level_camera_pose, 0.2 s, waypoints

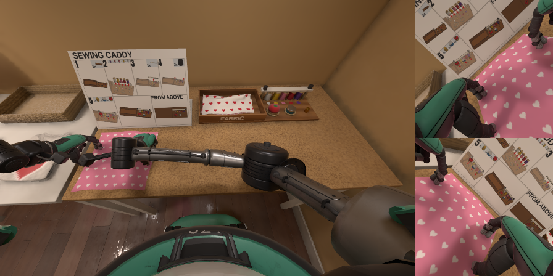R -233 479 254, 0 100 1, -24 -1 97, 58, tips 15 10 124, 24 83 126, 6 83 125, -10 40 66, -22 39 60. L -442 479 250, 0 100 1, -9 1 -100, 59, tips 15 -10 124, 23 -83 125, 7 -83 125, -10 -40 66, -22 -39 59. Base. Camera 1294, 0 82 57, 100 0 0
R442620313500600501476499597058t500500500i500500500m500500500r500500500l500500500 L389620312500600501491501400059t500500500i500500500m500500500r500500500l500500500 B500500500

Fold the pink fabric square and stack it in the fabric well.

R442621314500600500476500597042t501505500i500496500m500495500 L389621313500600500491500400043t501494500i500505500m500505500l500500499
